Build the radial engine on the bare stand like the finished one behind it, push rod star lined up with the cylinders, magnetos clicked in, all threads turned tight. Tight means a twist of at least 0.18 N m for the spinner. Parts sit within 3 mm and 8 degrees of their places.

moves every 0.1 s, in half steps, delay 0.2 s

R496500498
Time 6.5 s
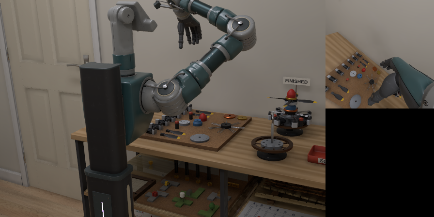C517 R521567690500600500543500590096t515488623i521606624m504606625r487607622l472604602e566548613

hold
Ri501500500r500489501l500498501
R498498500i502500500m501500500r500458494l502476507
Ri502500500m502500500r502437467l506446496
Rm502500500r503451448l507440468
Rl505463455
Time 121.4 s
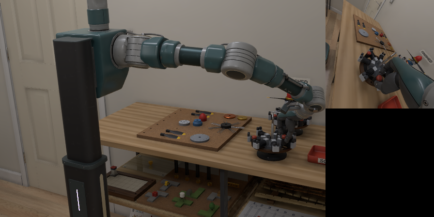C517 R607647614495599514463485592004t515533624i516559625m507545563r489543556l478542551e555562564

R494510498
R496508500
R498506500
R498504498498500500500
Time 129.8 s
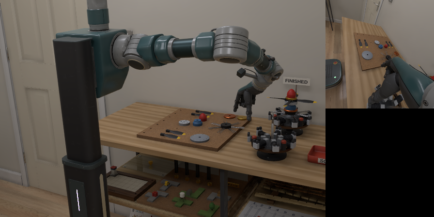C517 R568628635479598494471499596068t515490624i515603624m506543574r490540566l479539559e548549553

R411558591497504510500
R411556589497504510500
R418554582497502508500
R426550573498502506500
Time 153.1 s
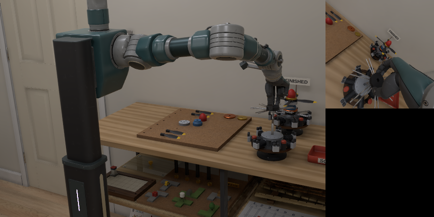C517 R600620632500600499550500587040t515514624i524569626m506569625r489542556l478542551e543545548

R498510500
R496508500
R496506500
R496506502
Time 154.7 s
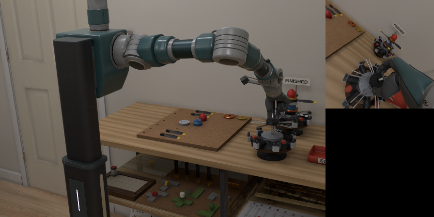C517 R600634632499600501551500586040t514514624i524569626m506569625r489542556l478542551e546548551

R494538502
R494524502
R494510502
R494504502
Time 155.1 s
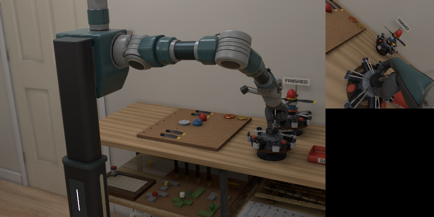C517 R600644633499600501551500586040t513514624i524569626m506570625r489542556l478542551e549552554

R494502502
hold
hold
hold
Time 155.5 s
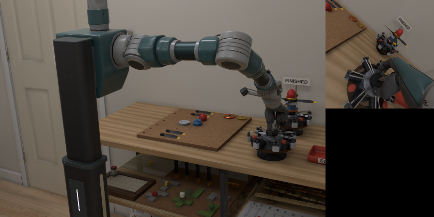C517 R600645633499600501551499586040t513514624i524569626m506570625r489542556l478542551e549552554

Rt501512499i499494499m500495499
Rt501500500i500499500m500499500
R494496502t500499500i500501500m500501500
Rt500499500i500502500m500502500
R496492500t501499500i500502500m500502500
R496490500t501498500i500503500m500502500
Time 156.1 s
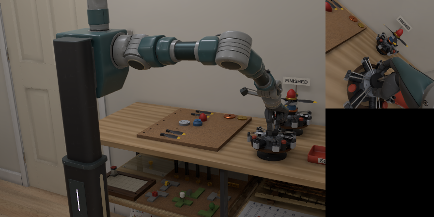C517 R600645633499600501551499586044t513512624i524570626m506571625r489542556l478542551e549552554

R496482500500500500500t501493500i500512500m500511500r500500503l500499503
R496472502t501495500i500512500r500499504
R498454502t501499500r501497504l501498506
R498442502t501503500r500499505
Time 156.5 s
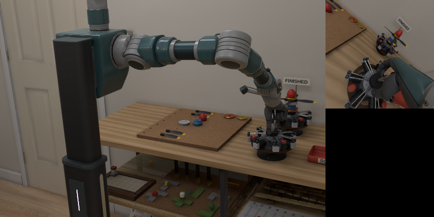C517 R600643633499600501551500586056t514507624i524578626m506579625r490542558l478541552e549551554

R496442500r500500504l500500503
R496454500r500501503l500500502
R496474500t500501500r500500502
Rr500500502l501500501
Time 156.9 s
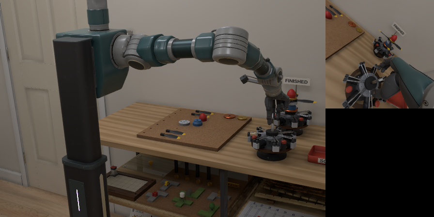C517 R600632633499600501551500586059t515509624i524584626m506583625r490541564l478540558e546548551

Rl501500501
Rr500500501
hold
R496498502t500498500i499503500m500495498
Rt500492501i496511501m499482489
Rt500484500i494517499m499464469
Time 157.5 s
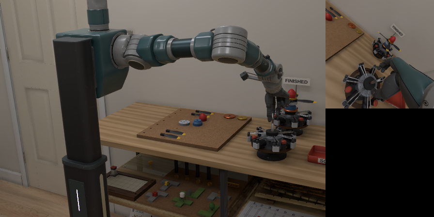C517 R600631633499600501551500586059t515509624i524584626m506583625r490540566l479539559e546547550

Rt501482498i494517497m500468461
Rt501487498i495510497m501483464
hold
hold
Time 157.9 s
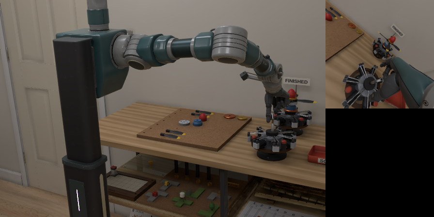C517 R600630633499600501551500586067t515492624i517603624m505545588r490540566l479539559e546547550

Rm500500497
hold
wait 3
R495502514t500505501i500489502
R490504529t500511501
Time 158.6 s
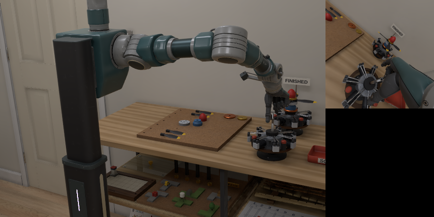C517 R600631633499600501551500586072t516488623i515605624m506544574r490540566l479539559e546547550

R486508551t500512501i500491501
R481512571500498500500t500506500i500494500
R475518596t499505500
R469522616500498502500t500510501i500490501m500500499r500500499
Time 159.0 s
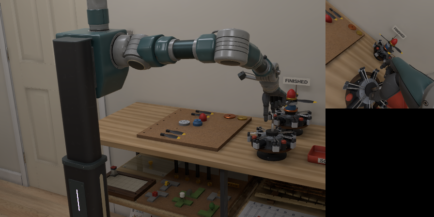C517 R598632640499600501551500586054t516499624i515593625m506544574r490540566l479539559e548549553

R468524628500498502500t500503500i500499500m500500501r500499500
R468524630502496500500m500500501
R466524632502496500500r500500501
R466524632e522566602
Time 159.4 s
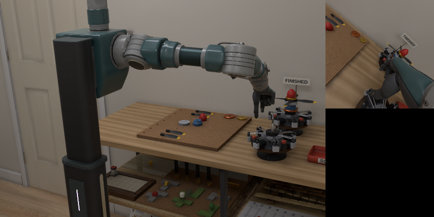C517 R593637664497600501549501587045t515505625i515587626m506544574r490540566l479539559e555562565

R466524632500496500500e516560610
R466522630500496500500e507554613
R464524630502496500500e499552618
R466524630502498500500e491546622
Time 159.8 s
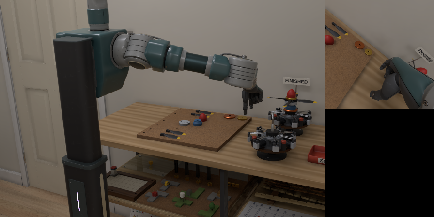C517 R586641691496600501546501589048t515504624i515590625m506544575r490540566l479539559e560576586

R466524630502496500500e482538627
R466522628
R469524618500498500500
R472526604500498500500
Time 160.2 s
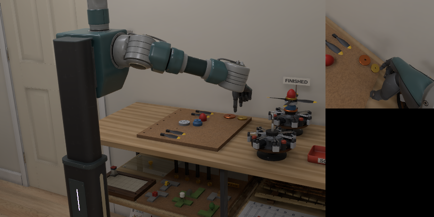C517 R580647718495600502544501590048t515504624i515590625m506544575r490540566l479539559e559586611

R478526583
R483528559
R492526531
R495522512
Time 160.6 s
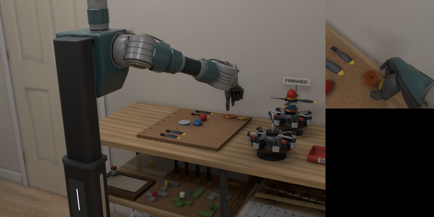C517 R575652738494600501543501590048t515504624i515590625m506544575r490540566l479539559e551590634

hold
hold
R498498498
hold
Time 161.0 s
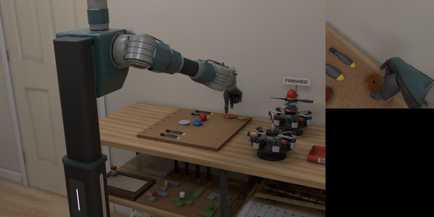C517 R574656741495600502543501590048t515504624i515590625m506544575r490540566l479539559e547592639

R496502498
R496514494502500500500
R499528492504500502500
R501532492504500502500
R496526496
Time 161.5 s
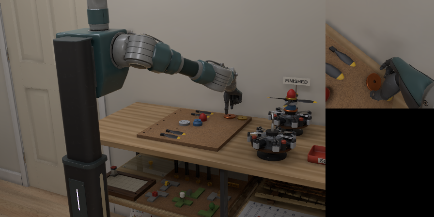C517 R574658741495600503543500590048t515504624i515590625m506544575r490540566l479539559e547592639

R496514500
R494508500
R496504500
hold
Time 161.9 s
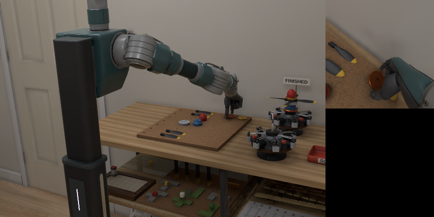C517 R575663741494600504543499590048t515504624i515590625m506544575r490540566l479539559e545595639

R498500498
hold
Rt499500500
hold
Rt499503500i500497500
R496500498t499505500i499494500
hold
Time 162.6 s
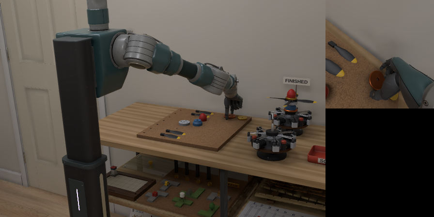C517 R575664741493600504543500590048t516503624i515590625m506544575r490540566l479539559e545595639

Rt500506500i500494500
R498502500i501495500
Ri500495500
Rt499506500i500499500
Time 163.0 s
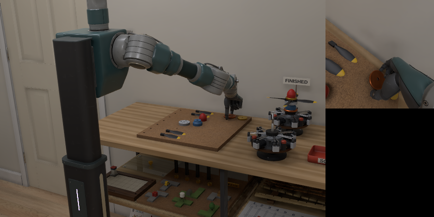C517 R575664740494600504543500590043t516505624i515583625m506544575r490540566l479539559e545595639

hold
hold
hold
Rt499506500
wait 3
Rt500506500
Rt500504500i501497500m500500499r500500499
Rt500509500i501492499m500500497r500500497l500500498
hold
Rm500500497r500500497l501500497
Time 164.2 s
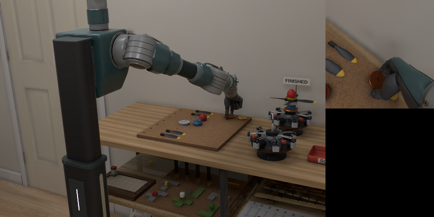C517 R575664741493600503544500590042t515507624i515582625m506544574r490540566l479539559e545595640

Rm500500497r500500497
Rm500500497r500500497l501500498
Rm500500497r500500497l500500498
hold
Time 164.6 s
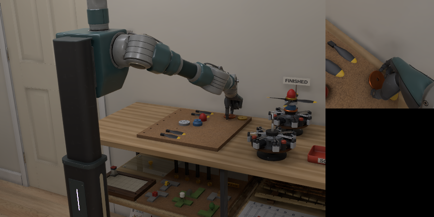C517 R575664741493600503544500590040t515508624i515582625m506544570r490540562l479540556e545595640

Ri501493500m500500497r500501498l500501498
hold
R496498498
R496488498m500501498r499501499l500501499
R496474496
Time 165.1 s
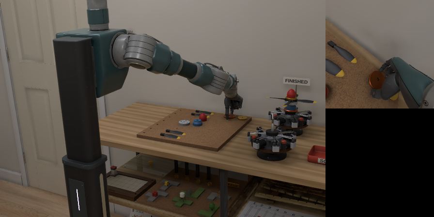C517 R575664741493600503544500590039t515508624i515582625m506544566r490540559l479540553e545595640

R499452482502498498500t500506500i500490499r500501499
R505438460502496500500
R513434431500494500500e546470423
R519438407500492500500t501508500i501493500r500501499e549466403
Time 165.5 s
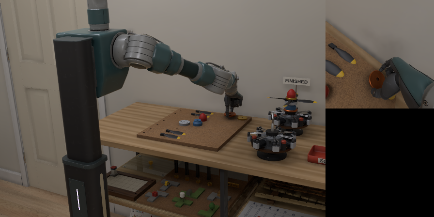C517 R575659740494600504543499590038t515510624i515581625m506545564r490541558l478541553e547594637

R523446387500490500500e545466389
R523452379500488502500
R526454376498488502500
R525454378498488500500
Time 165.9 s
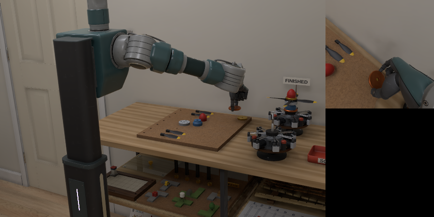C517 R579647722494600504538499592038t516510624i515580625m506545564r490542557l478541552e557587617

R525454378498486500500
R526454376500486500500
R528456376500486500500
R528456376498486500500
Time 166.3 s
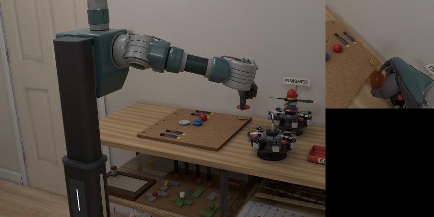C517 R585638697495600502530499595038t516510625i515581626m506545564r490542557l478541552e561579593

R528454376498486502500t499507499i500492499
R526454376498488502500
R526454376500488500500
R525456378500490500500
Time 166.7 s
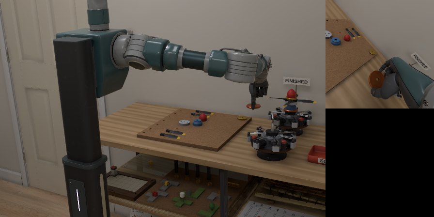C517 R591630671495600501521500598038t516510624i515580625m506545564r490542557l478541552e558567572

R523460385500490500500
R520468397498492500500
R517480415498494500500
R513492435500496500500
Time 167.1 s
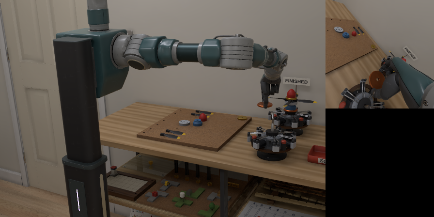C517 R596621646495600501513500599038t515510624i515580625m506545564r490542557l478541552e551554557

R507506460
R501514482
R498512496498500500500
hold
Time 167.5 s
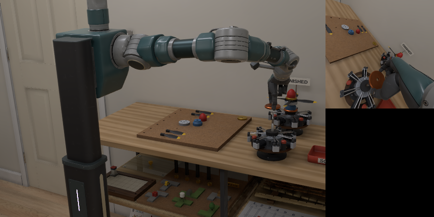C517 R599619633495600501510499599038t515509624i515580625m506545564r490542557l478541552e547548552

R496498502
hold
R496498500502500500500
R494504498508498499500
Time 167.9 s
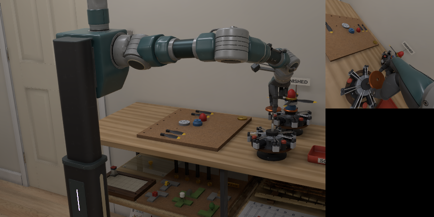C517 R600621632495600500510500599038t515509624i515580625m506545564r490542557l478541552e547548552

R492510493512500497500
R492512495510500497500
R494510498
R496508502
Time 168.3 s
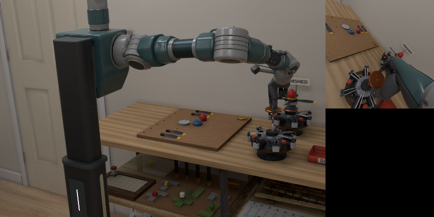C517 R599622632496600505510495599038t515509624i515580625m506545564r490542557l478541552e547548551

R498508500
R498508500
R496506500
hold
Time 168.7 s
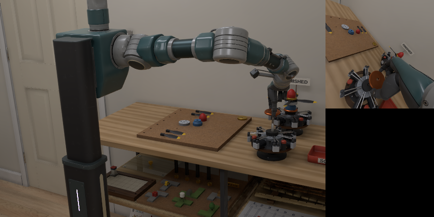C517 R599625632496600507510493599038t515509624i515580625m506545564r490542557l478541552e547548551

R496498500
hold
hold
hold
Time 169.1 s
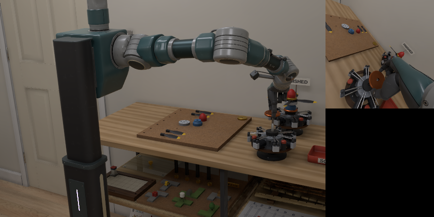C517 R599626632496600507510493599038t515510624i515580625m506545564r490542557l478541552e547548551

hold
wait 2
R498508498
R496528500
R496544500
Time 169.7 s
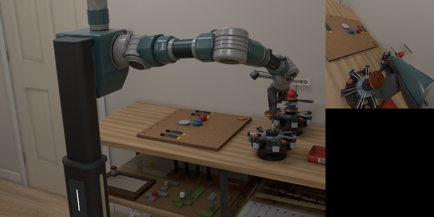C517 R599626632496600507510493599038t515510624i515580625m506545564r490542557l478541552e547548551

R496550500
R494550500
R494550502
R492542499
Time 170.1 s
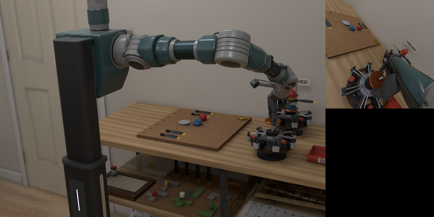C517 R599635632496600507510493599038t514510624i515580625m506545564r490542557l478541552e548551553

R492530499
R494514500
R494510500
R494510500
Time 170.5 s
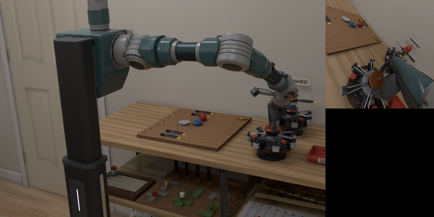C517 R600641632496600508510493599038t515510624i515580625m506545562r490542557l478541552e550554555

R492510499
hold
hold
hold
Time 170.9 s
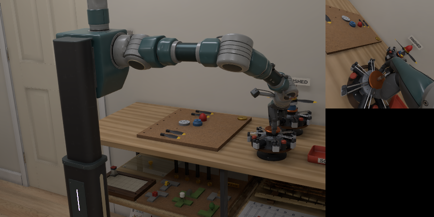C517 R600642632496600507510493599038t515510624i515580625m506545563r490542557l478541552e550554556

Rt500504500i500496500
R492498499t501500500i500499500m500501500
Rt500499500i500501500m500501500
R492496501t500498500i500502500m500499500
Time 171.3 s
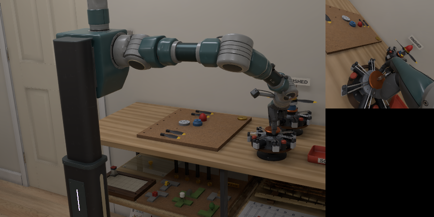C517 R600643632496600507510493599038t515509624i515580625m506545563r490542557l478541552e550554556

R492494501t500498500i500502500m500499500
R492490501t500497500i500503500
R492484499t500494500i500508500m500500502r500498502l500499502
R492476499t499496500m501497506r500499504
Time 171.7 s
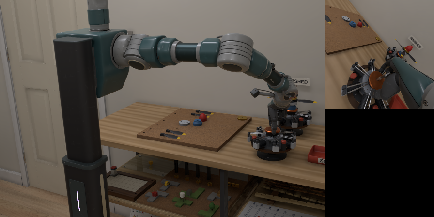C517 R600642632496600507510493599042t515507624i515583625m506545563r490542557l478541552e550554556

R494468500t500498500m501499509l501498503
R496466502r500500502l501498503
R494474502m500500507r500500502l501499503
R494486502m499501507r500500502l500499502
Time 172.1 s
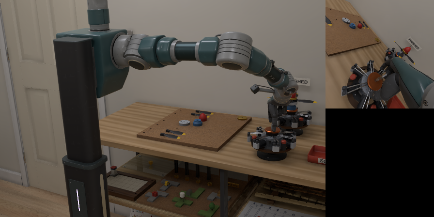C517 R600638631496600507510493599049t515503624i515590625m507543571r490541561l479540555e549553555

Rr500500502l500500502
Rm500501503r500500502
Rm500499497l500500501
Rt500499501i501503501m500499501r500499502
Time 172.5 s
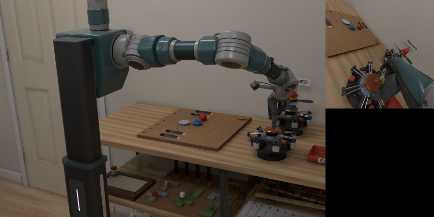C517 R599635632496600507510493599049t515503624i515590625m506544579r490541564l479539558e549551554

Rt500494501i504508501m499505520
Rt500489500i506512500m499529542
Rt500488498i507511498m499552542l500500501
Rt500492498i505507498m501554524
Rm501533505l500501501
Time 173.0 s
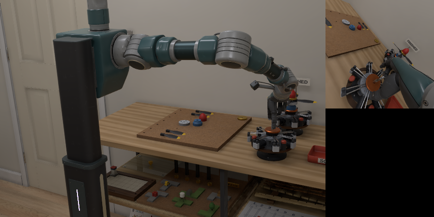C517 R599635632496600507510493599063t515496625i518599626m505550601r490540566l479538559e549551554

Rm501516500
Rt500499500m501506500
hold
hold
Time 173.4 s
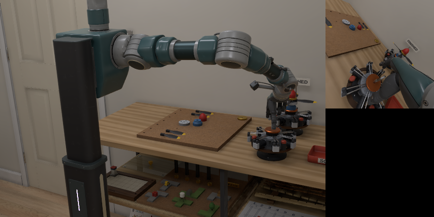C517 R599635632496600507510493599096t515489623i523604625m506603625r490540566l478539560e549551554

R496486504t500507502i501498501m500498500
R489474511t500512502i501492501m500492500
R474468530500498500500t500511501i500489500m500488500
R458474551500494500500t500511500i500490500m500488500
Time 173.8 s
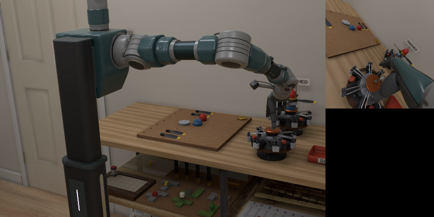C517 R599634632496600507510493599096t515491624i524602625m506605625r490540566l478539560e549551554

R440492576498492500500t500508499i500492499m500489500
R427508593498490498500t500509500i500496500m500495499r500500499l501500499
R418520606498488498500t500501500i500500499m500499500r500500501l501500500
R416526608498488498500t500506500i500497500m500497500r499500500
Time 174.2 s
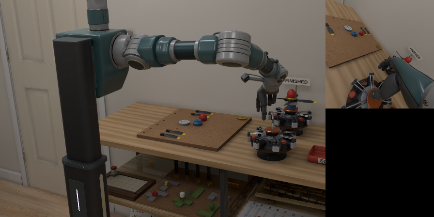C517 R590631644496600506506494600068t515506624i524588625m506589625r490540566l478539560e549551554

R413528610498488500500t500499500i500499500m500498500
R413528610498486498500
R413528610498486498500
R412528608498486498500
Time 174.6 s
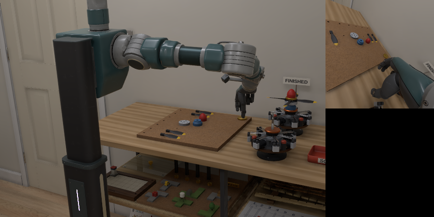C517 R573636666496600504497496600063t515509625i524587625m506587625r490540566l479539560e555561564

R412528608498486498500e517562594
R414528606498486496500e511560599
R414528608498486496500e502560604
R414530604498488498500e494560608
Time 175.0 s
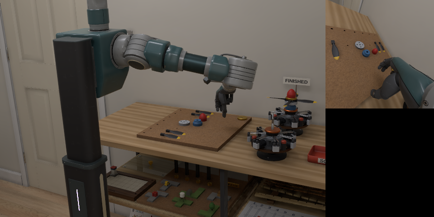C517 R555642688498600502486498599065t515507625i524587625m506587625r490540566l479539560e559576581

R420528596498490498500e488550603
R429528585498490498500
R443528568
R456530549500496498500
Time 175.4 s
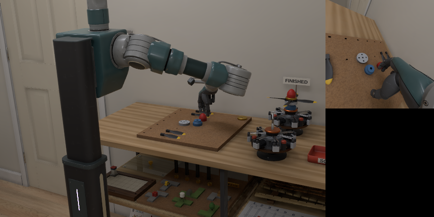C517 R539648709499600500478500598065t515507625i524587625m506587625r490540566l479539560e558587603

R476528526
R489522509502498500500
R496512500
R496504500
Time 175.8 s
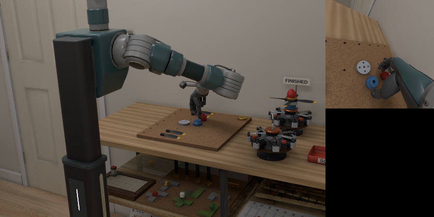C517 R532654718500600499475501597065t515507625i524587625m506587625r490540566l479539560e555593615

R496500500
hold
R498502498t500502500i500497500m500497500
R500514496500500502500t500504500i500495500m500495500
R501528492500502504500i500495500m500495500
